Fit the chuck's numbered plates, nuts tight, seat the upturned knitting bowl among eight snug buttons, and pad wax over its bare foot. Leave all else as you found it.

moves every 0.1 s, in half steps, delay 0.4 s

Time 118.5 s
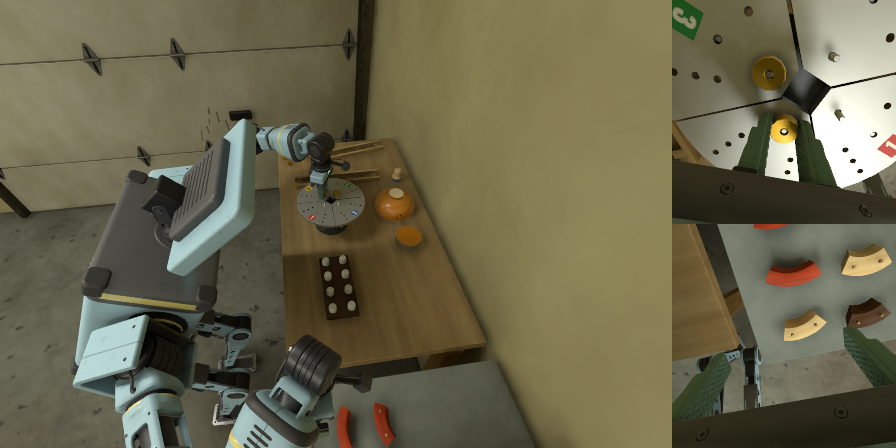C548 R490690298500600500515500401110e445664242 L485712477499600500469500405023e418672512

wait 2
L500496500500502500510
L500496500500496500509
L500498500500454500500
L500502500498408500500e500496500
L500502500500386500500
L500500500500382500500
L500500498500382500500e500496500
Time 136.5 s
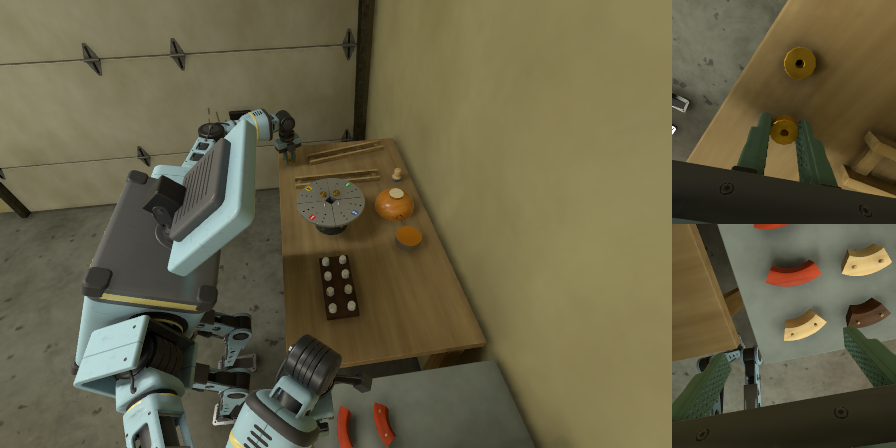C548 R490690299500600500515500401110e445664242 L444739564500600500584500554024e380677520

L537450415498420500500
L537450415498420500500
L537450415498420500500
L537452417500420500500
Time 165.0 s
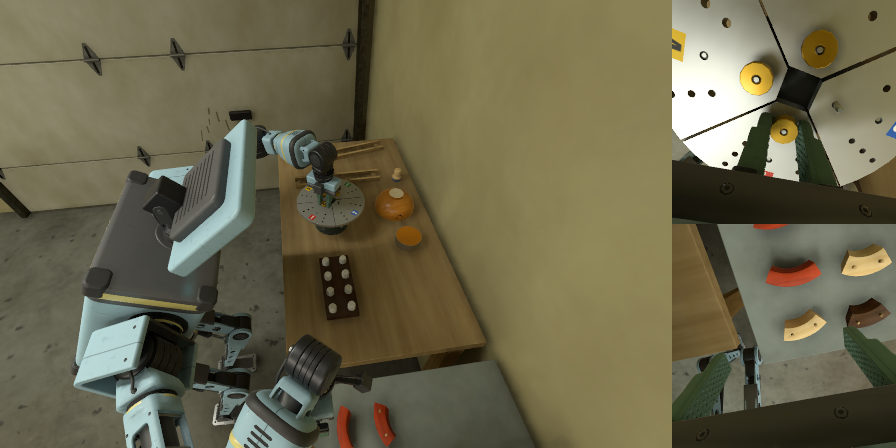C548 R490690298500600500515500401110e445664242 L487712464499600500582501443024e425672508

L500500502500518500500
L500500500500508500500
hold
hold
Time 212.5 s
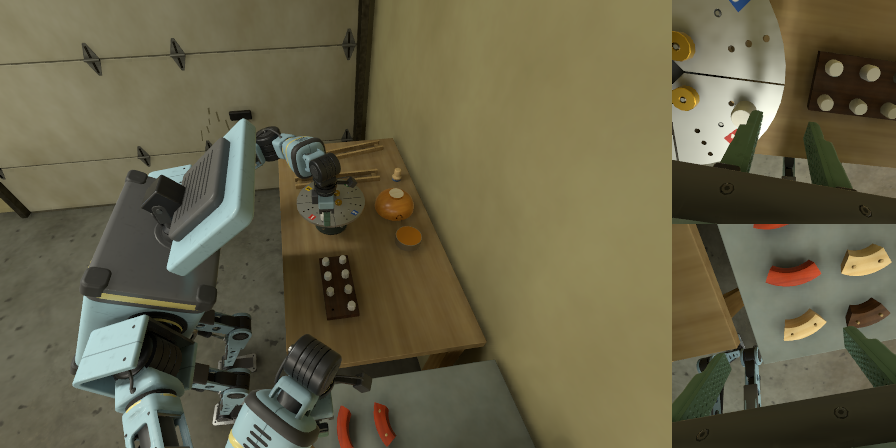C548 R490690298500600500515500401110e445664242 L491703436500600500506500400041e442666494

L528542409498490500500
L528542409500492500500
L528542409500492500500e529514417
L528542411500490498500e526510413
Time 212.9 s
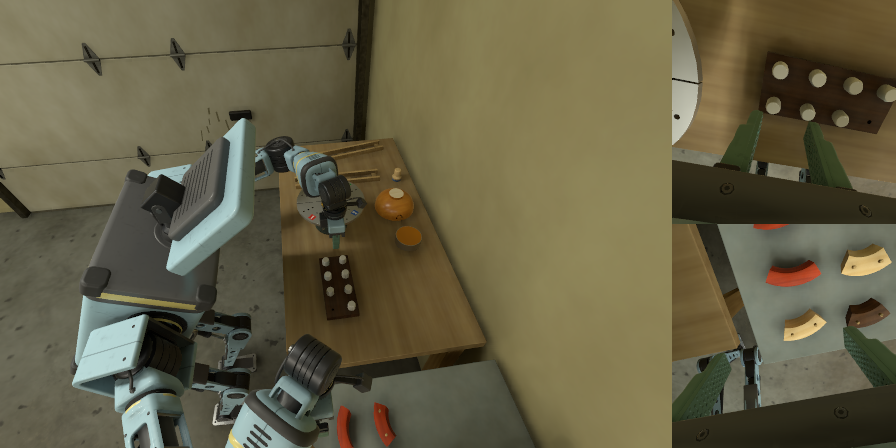C548 R490690298500600500515500401110e445663242 L497707414500600501514501401041e454666477

L527542415500490498500
L524542423498492500500
L519544444498494500500
L513538468500496498500
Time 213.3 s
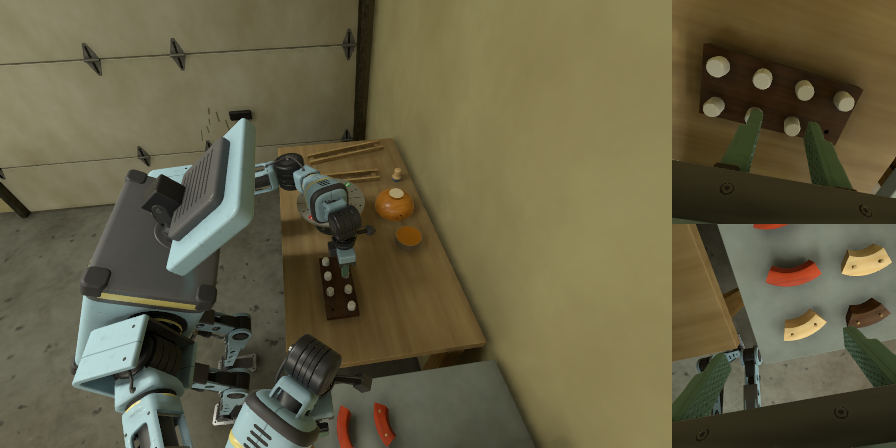C548 R489690298500600500515500401110e445664242 L504716394499600500520500402041e462670459

L504524486
hold
L500500500
hold
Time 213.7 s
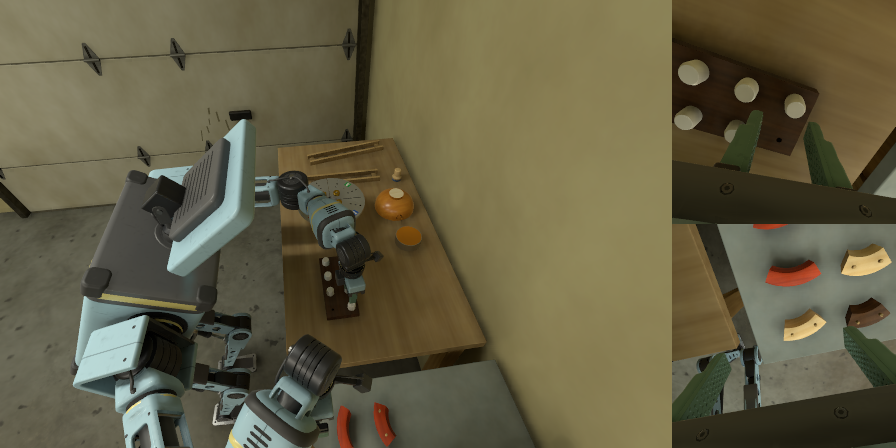C548 R490690298500600500515500401110e445664242 L509725378499600500526500404041e465674442

L500502500
L502520498
L502540498
L500546498
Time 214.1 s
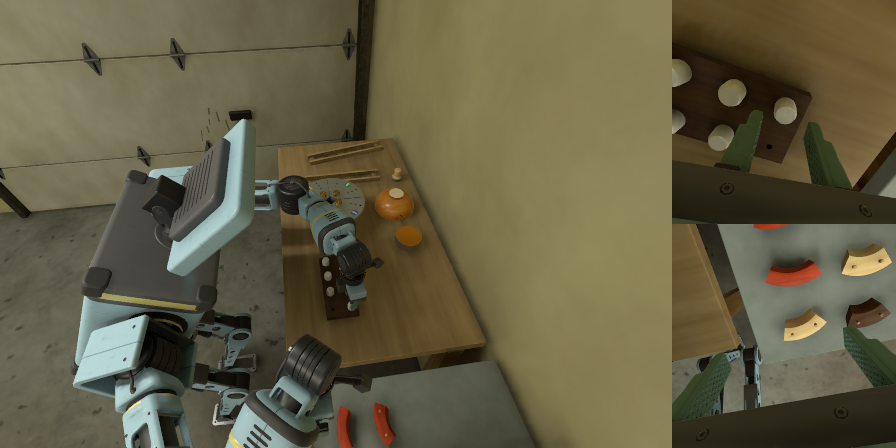C548 R489690298500600500515500401110e445664242 L509728376500600500527500404041e465676440

L500540500500500498500
L500524500
hold
hold
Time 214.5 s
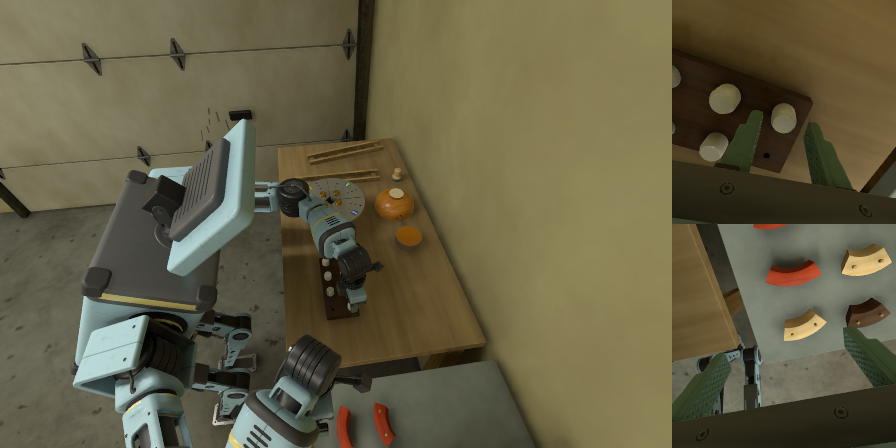C548 R489690298500600500515500401110e445664242 L510734376500600500527500404041e465678440

L500500500500500500460
hold
hold
hold
hold
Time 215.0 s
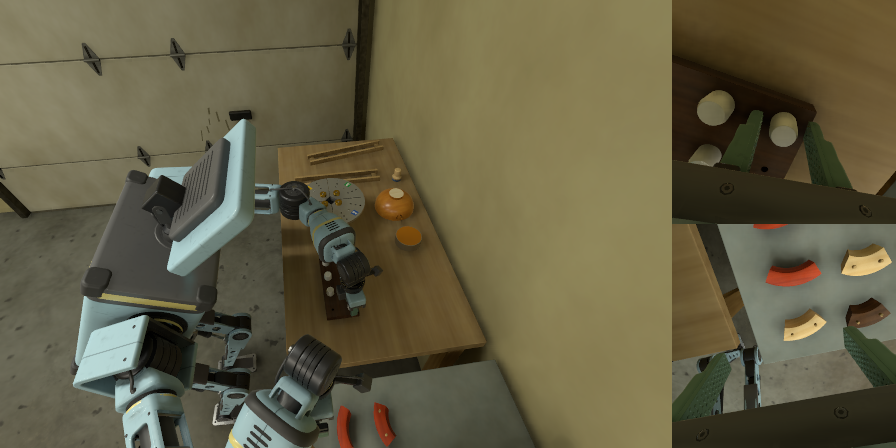C548 R489690298500600500515500401110e445664242 L510738376501600500527500404041e465681440

hold
L500476502e502480502
L499448506
L498430528
L496428554
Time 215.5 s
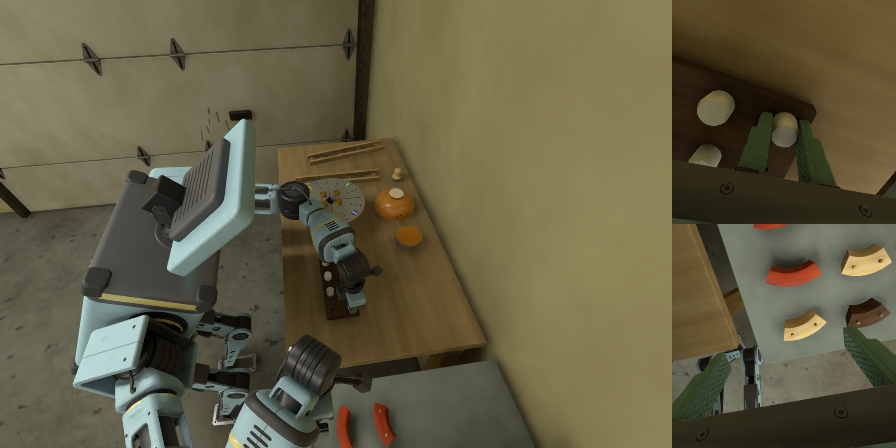C548 R489690298500600500515500401110e445664242 L510738376501600500527500404023e465681440

L494436578
L494444592e483470582
L493450598e479470582
L493452598
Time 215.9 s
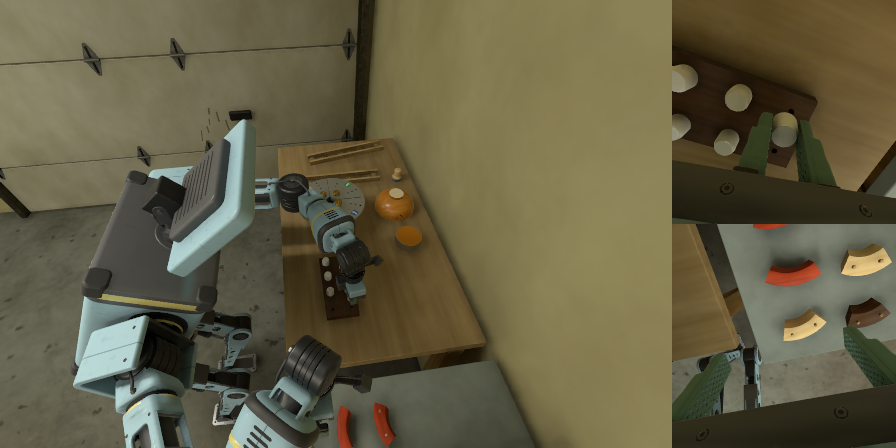C548 R489690298500600500515500401110e445664242 L509727380501600500527500404023e465676443

L493452596
L493454598
L493456598
L493460600500500502500e464480565
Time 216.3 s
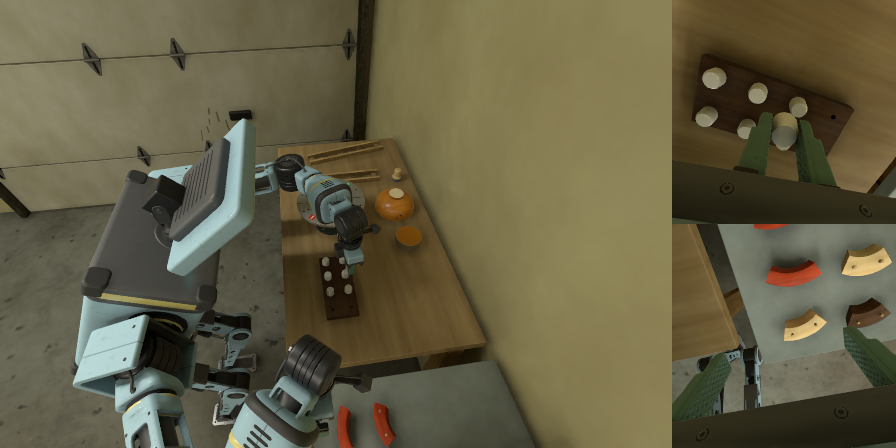C548 R490690298500600500515500401110e445664242 L508715400501600500527500404023e462669460

L492470604
L490484604
L492498604
L493512596
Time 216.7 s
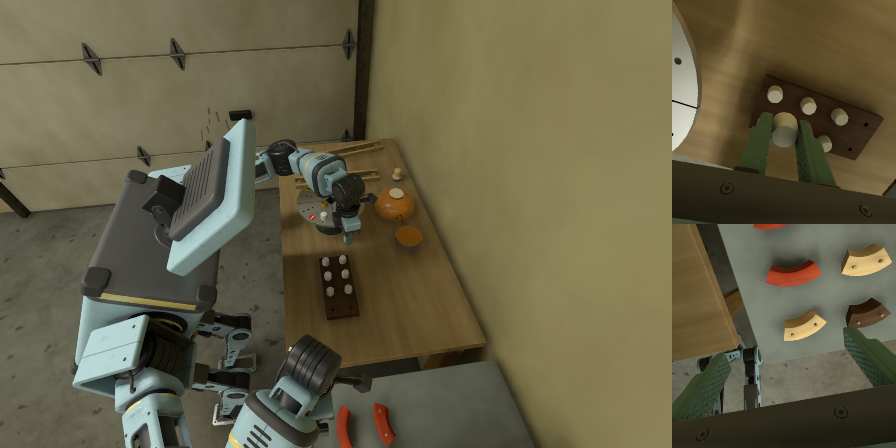C548 R490690298500600500515500401110e445664242 L506705422500600500527500404023e455666475

L496528568e470510538
L496536536
L498524512
L502508502
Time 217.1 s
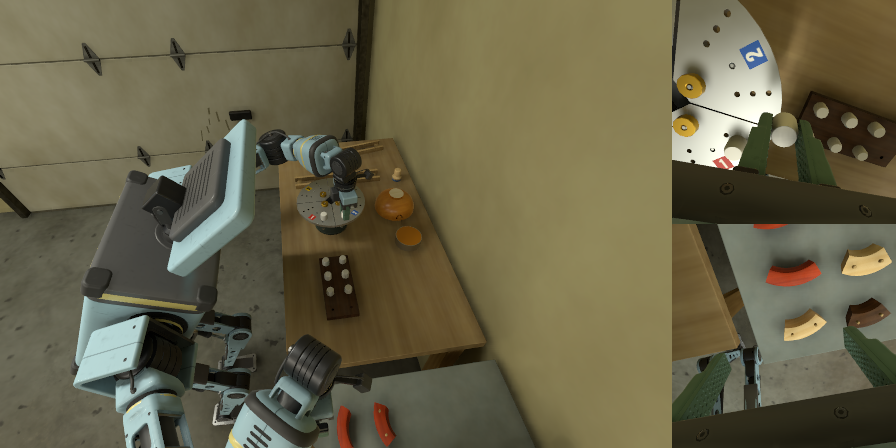C548 R489690298500600500515500401110e445664242 L505702444500600499527500404023e446665489

hold
hold
hold
L500504498
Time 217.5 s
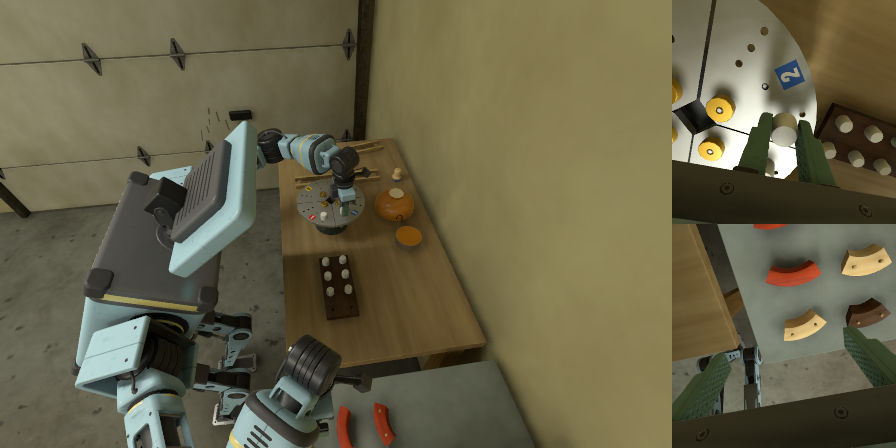C548 R490690298500600500515500401110e445665242 L504708451500600500527500404023e441668495

L502510500
L502512500
L502512500
L500512500
L500512500
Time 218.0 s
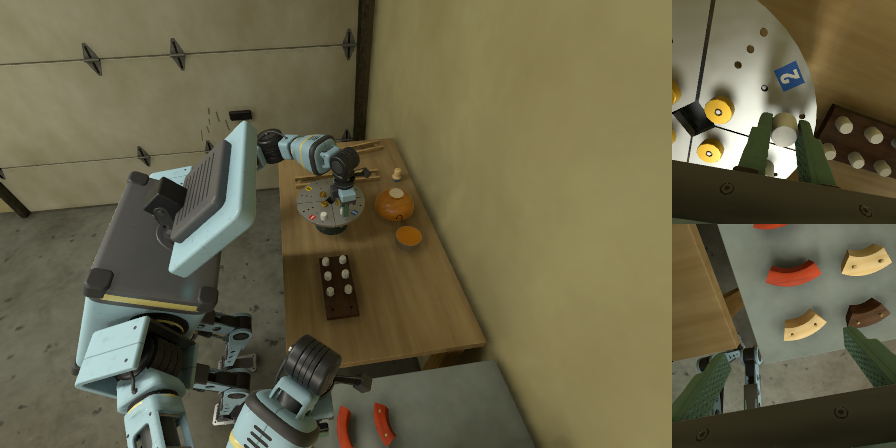C548 R489690298500600500515500401110e445665242 L504709451500600500527500404023e442668495

L500516502
L500518502
L500520502
L500522502
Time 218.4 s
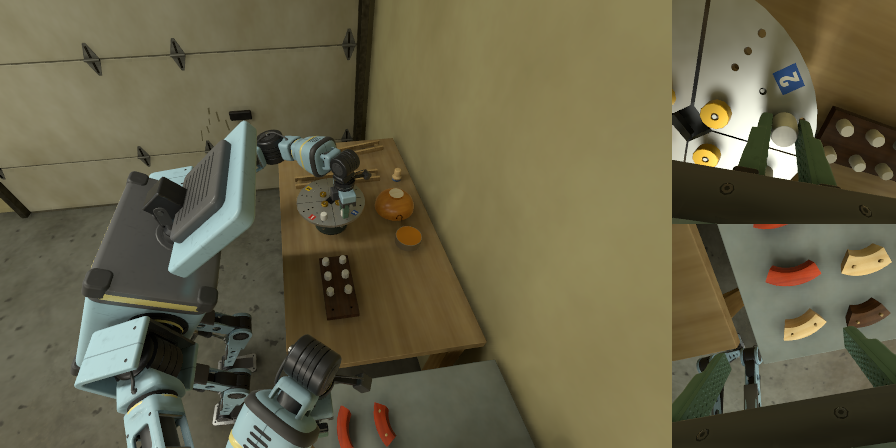C548 R489690298500600500515500401110e445665242 L505710451500600500527500404023e442669495

L500524502
hold
hold
L500512502
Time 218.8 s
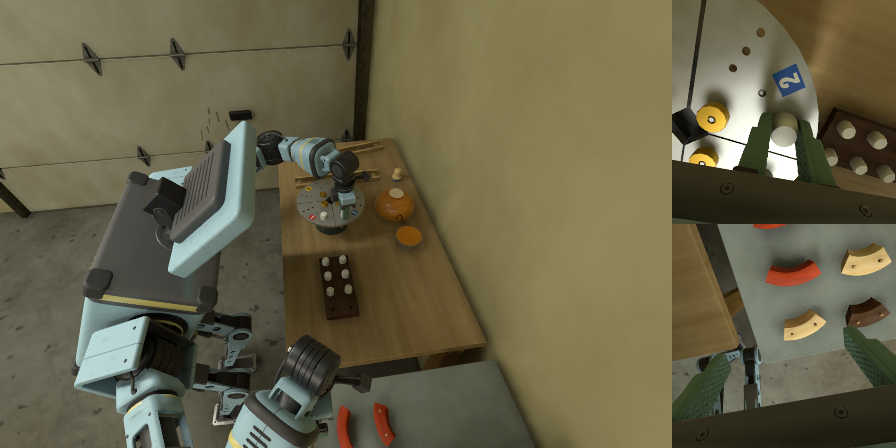C548 R489690298500600500515500401110e445665242 L505712451500600500527500404023e441670495

L500502502
L500498502
hold
hold
L500498502500500500515
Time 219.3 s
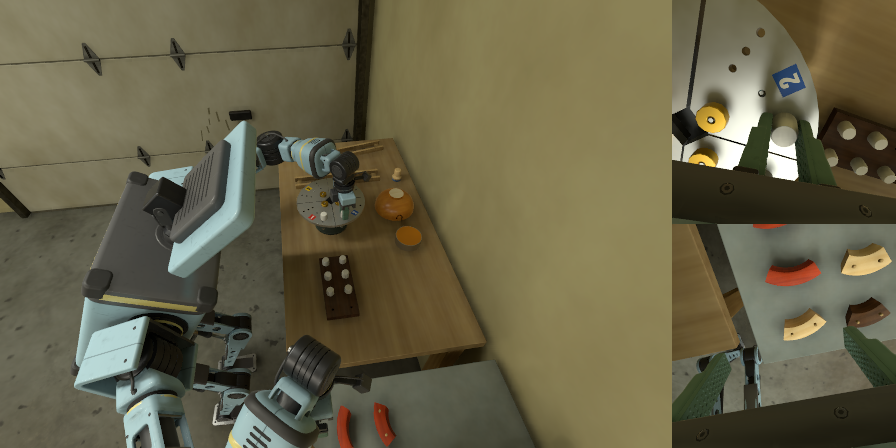C548 R489690298500600500515500401110e445665242 L505712451500600500527500404023e441670495

hold
hold
hold
hold
hold
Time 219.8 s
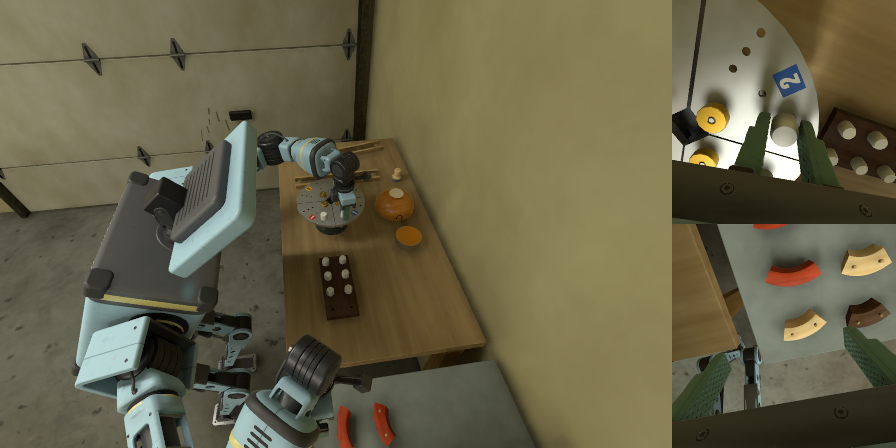C548 R490690298500600500515500401110e445665242 L505712451500600500527500404034e441670495

L501478496
L498456488
L492456458
Re500500500 L487472427500500500503e523478471
L484486406e530484462
L481498398e533492457
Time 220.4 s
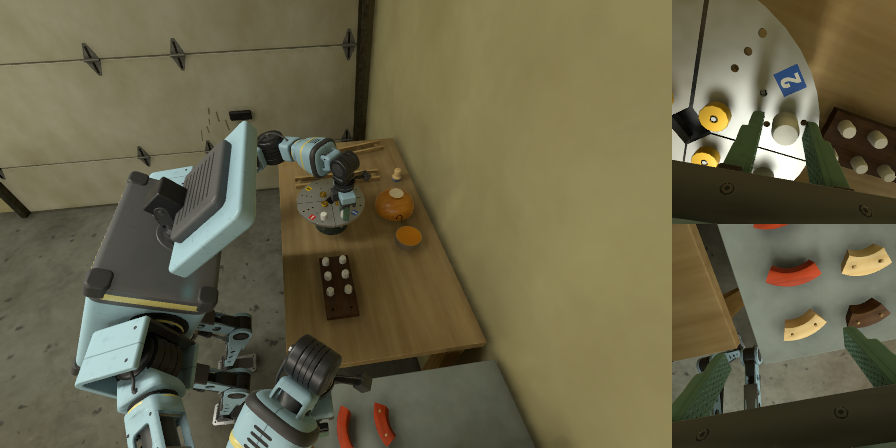C548 R490690299500600500515500401110e445665242 L505710451500600500527500404038e442669495

L479512398e533498455
L481520402e534502451
L482534404e534512449
L484546408e532518448
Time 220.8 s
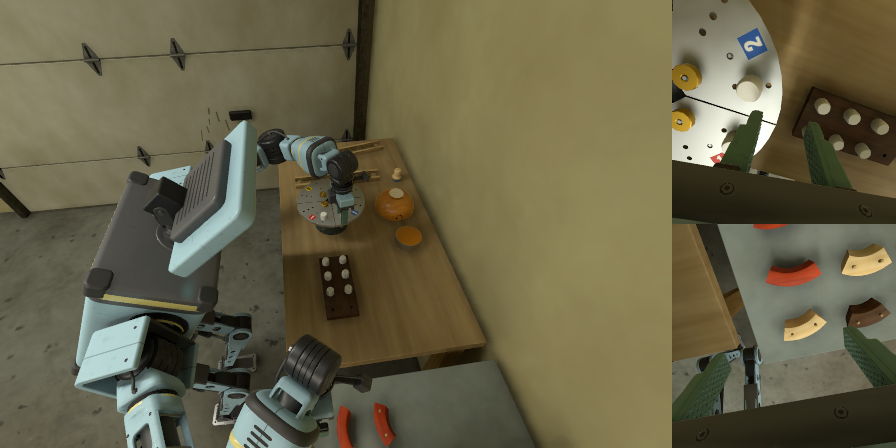C548 R489690298500600500515500401110e445665242 L502703437500600500527500404041e446665489

L483554410e531518446
L483554414500500500500e529522444
L484558419e527530443
L487554425e522530447
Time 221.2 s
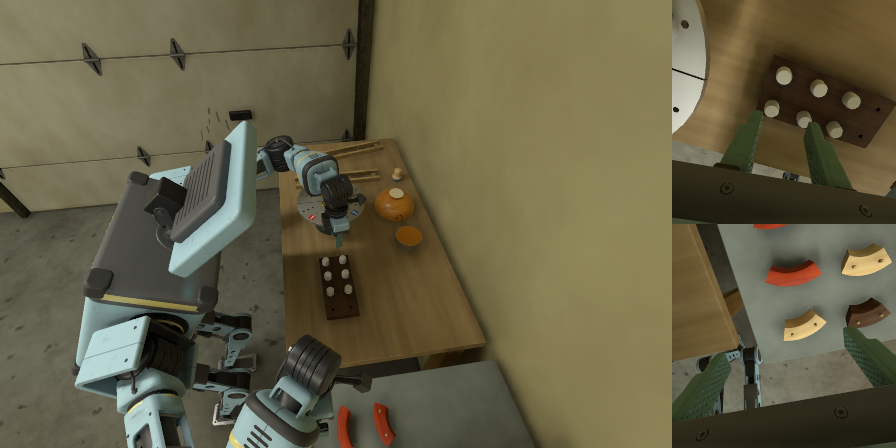C548 R489690298500600500515500401110e445665242 L498707416500600500527500404041e453666478

L490550446e514526464
L495542469e507520479
L496526487
hold
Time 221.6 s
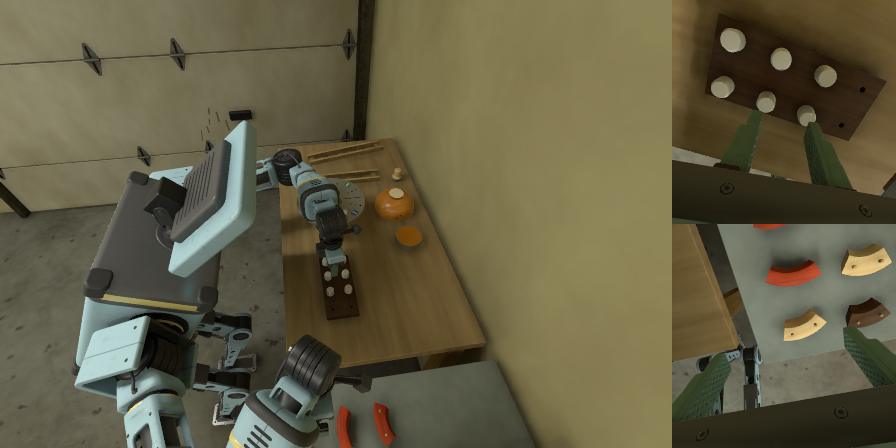C548 R489690298500600500515500401110e445665242 L494719397500600500527501404041e460671466

L500500500
hold
L500504500
L500522500
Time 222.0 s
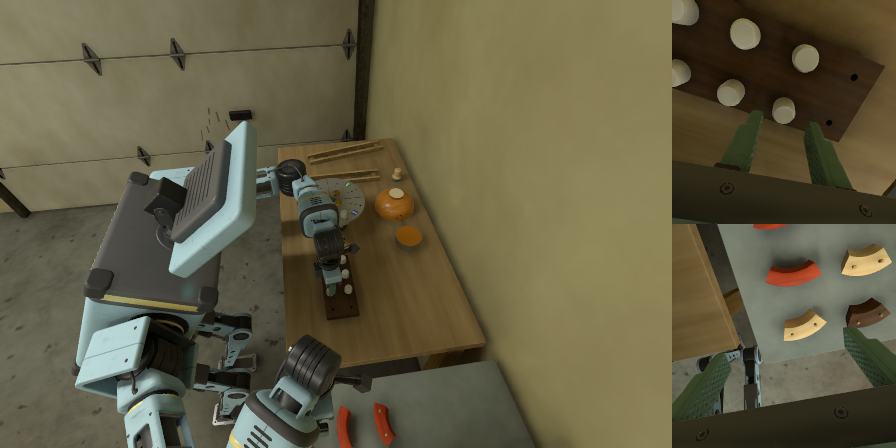C548 R490690298500600500515500401110e445665242 L492728389500600500527500404041e462675460

L500540502
L500546502
L502540500
L500524500
hold
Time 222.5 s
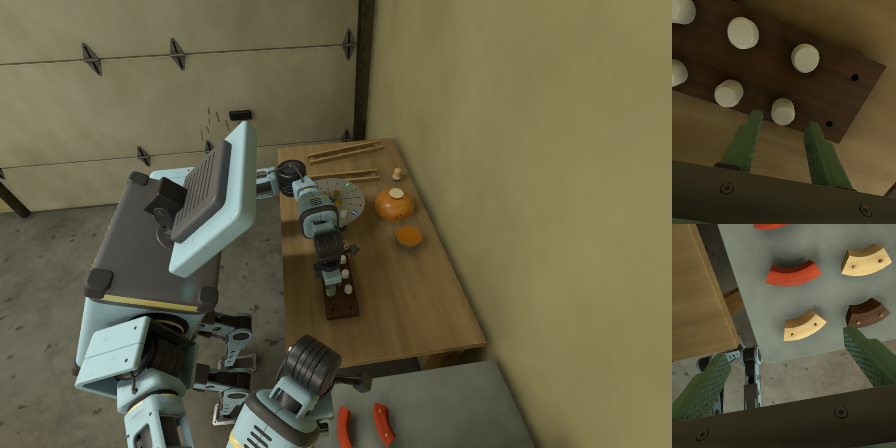C548 R489690298500600500515500401110e445665242 L492730389500600500527500404041e462676460

hold
L500500500500500500460
hold
hold
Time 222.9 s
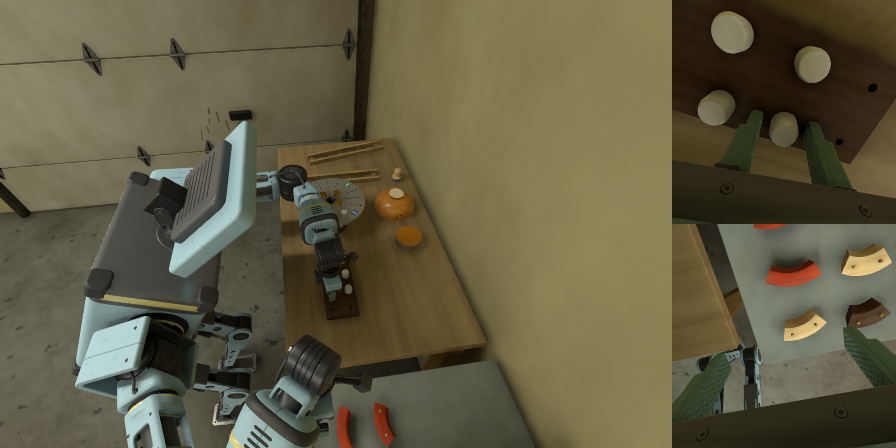C548 R490690298500600500515500401110e445665242 L492738389500600500527500404041e462681460

hold
hold
hold
L500476500
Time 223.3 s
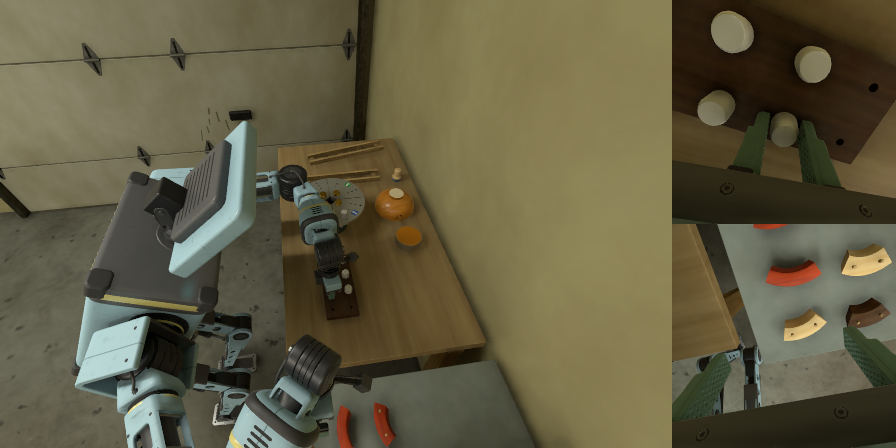C548 R490690298500600500515500401110e445665242 L492738389500600500527500404024e462681460

L499448506
L492430525e492456525
L485424546
L481428568
L477436581
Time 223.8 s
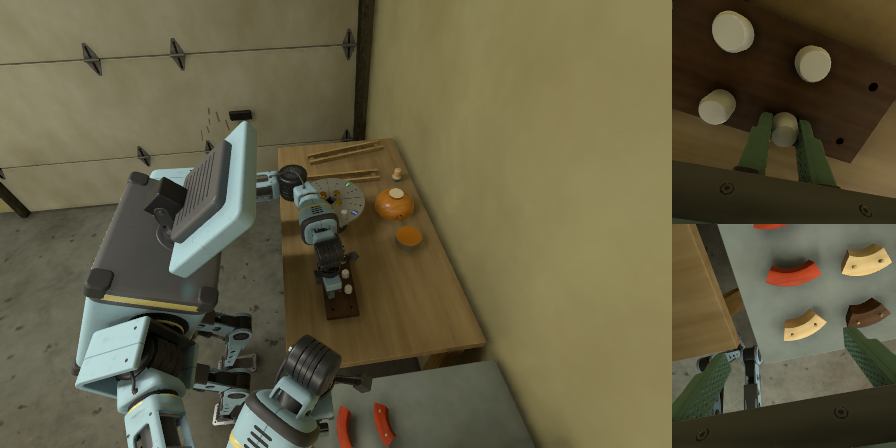C548 R490690298500600500515500401110e445665242 L492736389500600500527500404023e462680460

L474442587
L474442587
L474444589e451472571
L474448591e445476568
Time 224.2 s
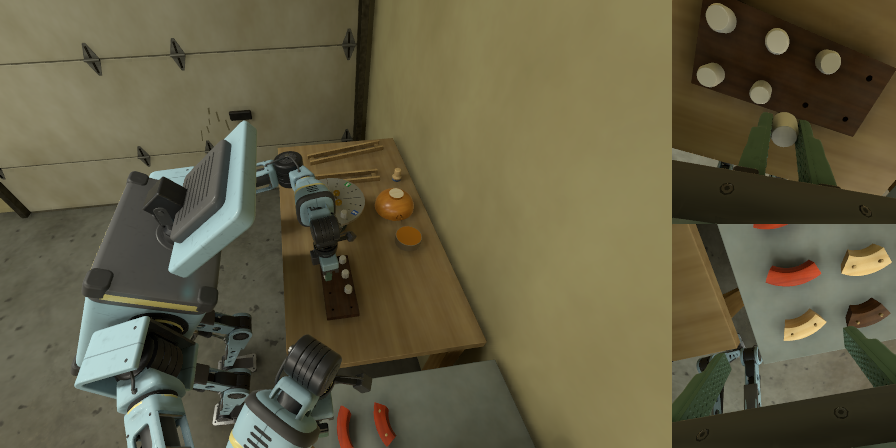C548 R489690298500600500515500401110e445665242 L490721398500600500527500404023e459671469

L471460595e441488568
L471474599e435494567
L470486601
L470494603
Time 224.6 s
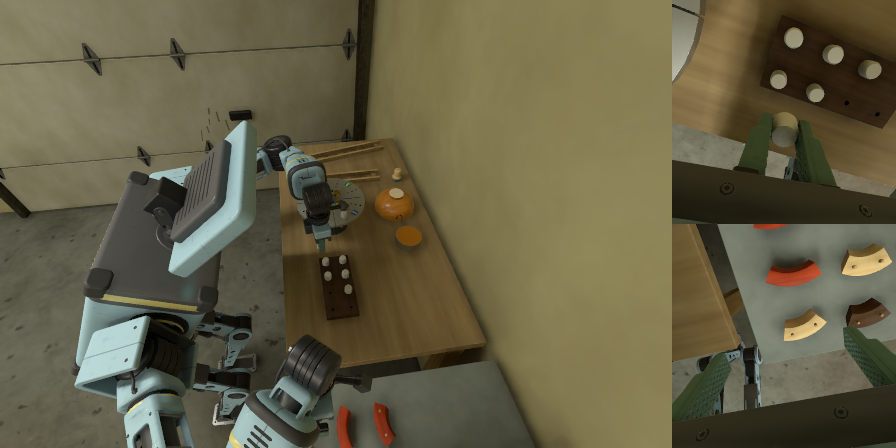C548 R490690298500600500515500401110e445665242 L484708417500600500527500404023e449666485

L470506601
L473516593
L482528564
L491536533
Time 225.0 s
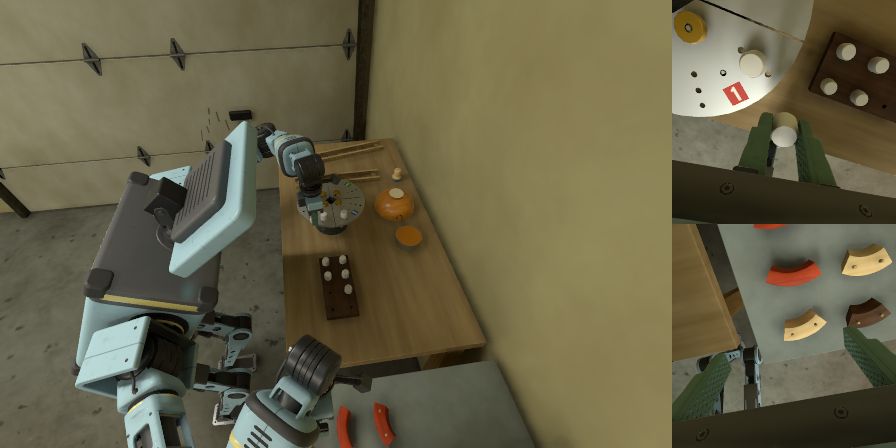C548 R489690298500600500515500401110e445665242 L478702439500600500527500404023e435665500

L498524512
L500508502
L500500500
hold
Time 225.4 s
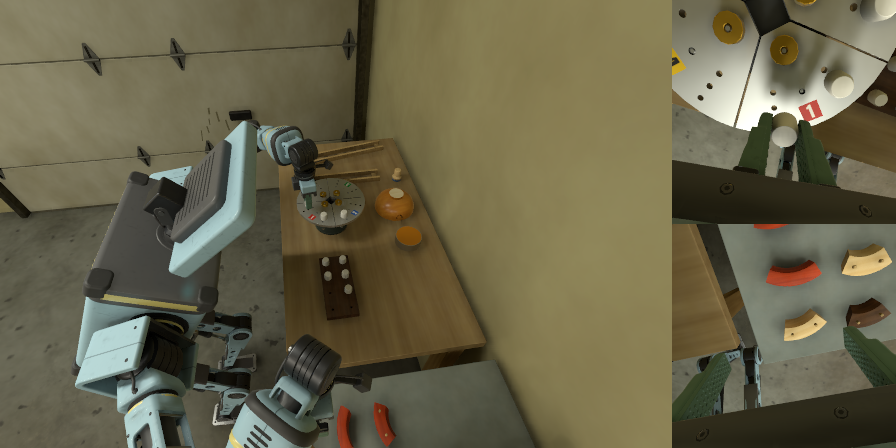C548 R489690299500600500515500401110e445665242 L473705457500600499527499404023e420669511

hold
L500504500
L500510500e495494503
L498512502e496494499
L498510502e498500500
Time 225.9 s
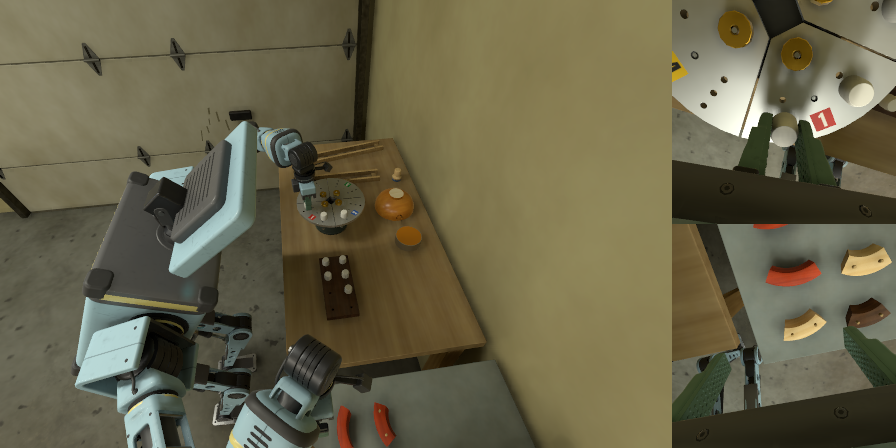C548 R489690298500600500515500401110e445665242 L472708459499600500527500404023e418671512

L500512500e500506500
L500514500
L500514500
L500516500
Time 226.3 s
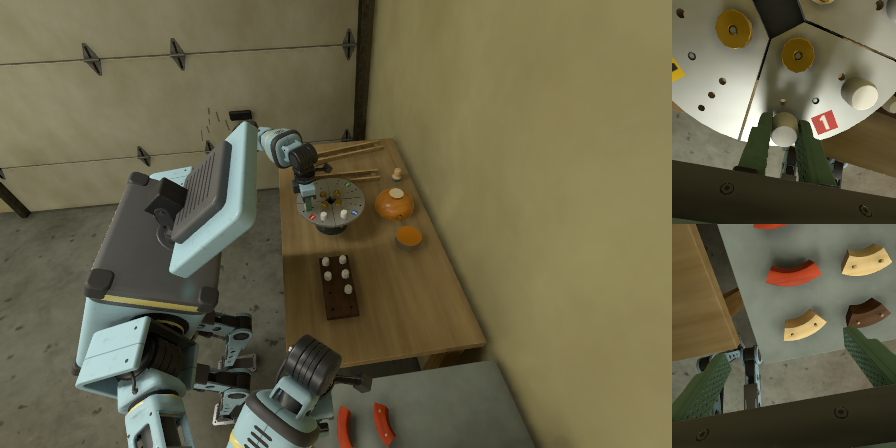C548 R490690298500600500515500401110e445665242 L472710459499600500527500404023e417670512

L500520500
L500520500
L500520500
L500522500
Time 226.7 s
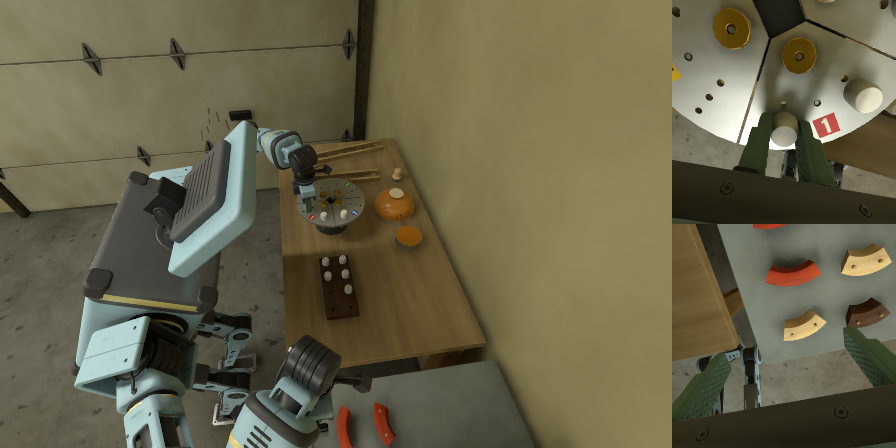C548 R489690298500600500515500401110e445665242 L472711459500600500527500404023e417671512

hold
hold
L500510500
L498500500
L498498500500500500500
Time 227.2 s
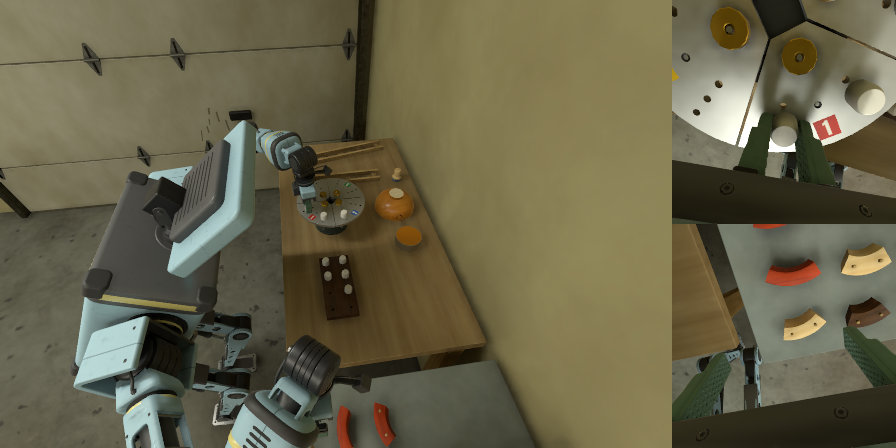C548 R489690298500600500515500401110e445665242 L472712459500600500527500404023e417672512

hold
hold
L500498500500500500515
hold
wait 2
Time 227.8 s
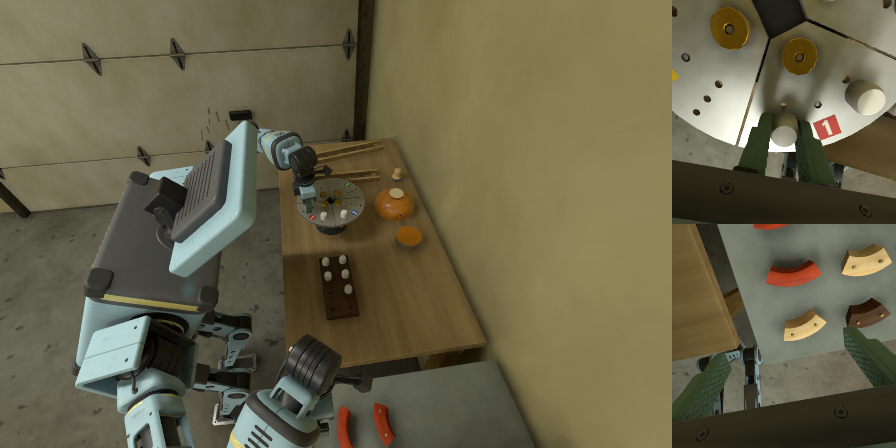C548 R490690298500600500515500401110e445665242 L472712459500600500527500404023e417672512

hold
hold
L500476498
L504454488
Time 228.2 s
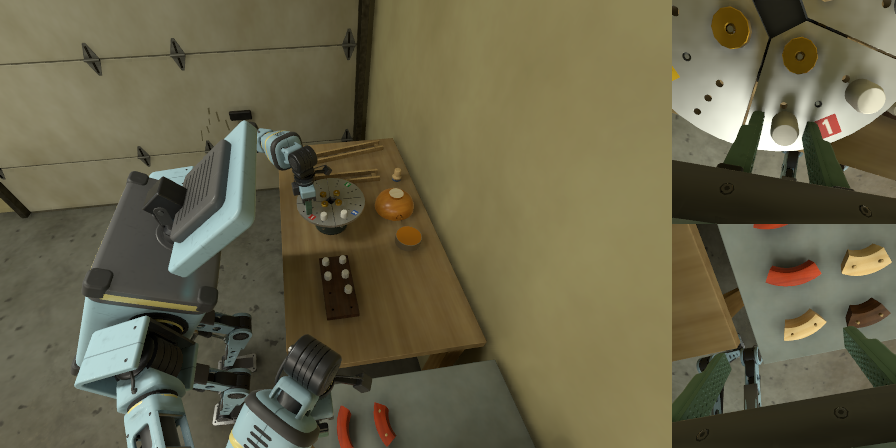C548 R490690298500600500515500401110e445665242 L472712459500600500527500404038e417672512

L520456461
L537472433500500500503e567478460
Re498496500 L546486414e579478447
L549496408e580482438
L549502406
